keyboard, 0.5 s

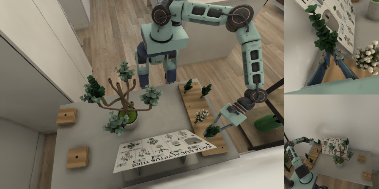R 323 709 175, -64 61 -47, -59 1 81, 12. Base. Camera 843, -3 86 51, 100 3 0

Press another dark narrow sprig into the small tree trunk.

> a57 r107 w14 e10 x12
